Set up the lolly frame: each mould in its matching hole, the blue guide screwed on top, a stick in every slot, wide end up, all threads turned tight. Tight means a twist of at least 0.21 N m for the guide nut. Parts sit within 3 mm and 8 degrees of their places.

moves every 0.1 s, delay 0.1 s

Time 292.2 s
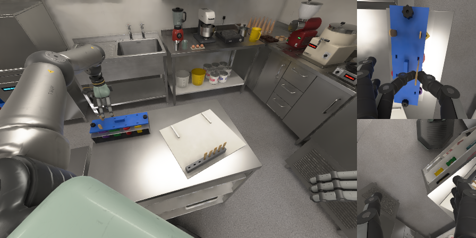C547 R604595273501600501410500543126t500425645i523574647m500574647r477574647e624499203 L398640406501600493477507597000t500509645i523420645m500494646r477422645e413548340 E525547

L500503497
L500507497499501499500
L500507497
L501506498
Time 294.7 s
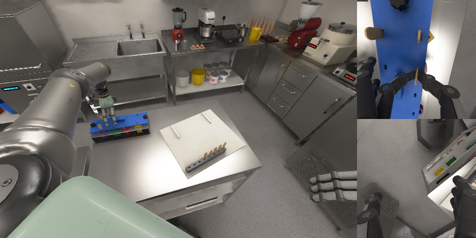C547 R604595273501600501410500543126t500425645i523574647m500574647r477574647e624499203 L398658405502600492478508597000t500509645i523420645m500494646r477422645e418561341 E525547

Lm500499500
Lt500501500
Lt500501500m500499500
Lt500501500
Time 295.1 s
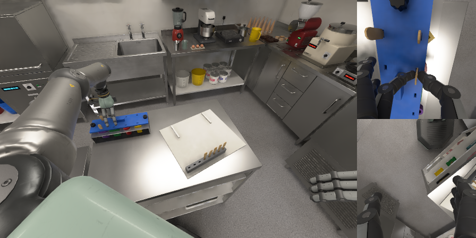C547 R604595273501600501410500543126t500425645i523574647m500574647r477574647e624499203 L398658405502600492478508597001t500511645i523420645m500492647r477422645e418561341 E525547

Lt500505500i500499499m500495500r500498499
Lt500506500i500488493m500493500r500488494
Li500484490r500486492
Li500484490r500486492
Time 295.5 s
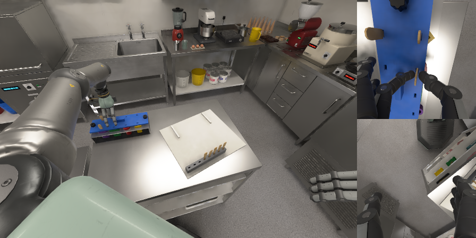C547 R604595273501600501410500543126t500425645i523574647m500574647r477574647e624499203 L398658405502600492478508597008t500514645i523418643m500488647r477420644e418561341 E525547

Li500488491r500487491
Li500491493r500490493
L501493498r500491493
L501482498
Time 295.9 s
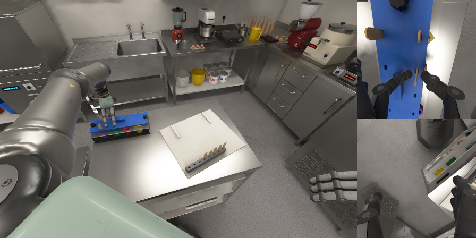C547 R604595273501600501410500543126t500425645i523574647m500574647r477574647e624499203 L398658405502600492478508597015t500517645i523401632m500485647r477403634e418561341 E525547

L506475495500499500500t500502500m500499500
L516473489
L531478482500498500500t500501500
L546486476500498500500m500499500
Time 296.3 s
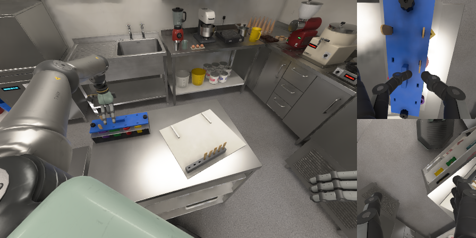C547 R604595273501600501410500543126t500425645i523574647m500574647r477574647e624499203 L401649404502600492477508597016t500518645i523398629m500484647r477398630e412553339 E525547

L557492473500497500500
L560496472500497500500
L560498472500497500500
L560499471499497500500
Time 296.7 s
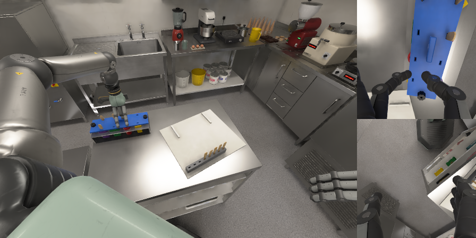C547 R604595273501600501410500543126t500425645i523574647m500574647r477574647e624499204 L424646394502600493473507596018t500519645i523398629m500483647r477398629e401548333 E525547

L559499471499496500500
L559499471500496500500
L558499471500497499500e518498510
L559498471500497499500e522497512
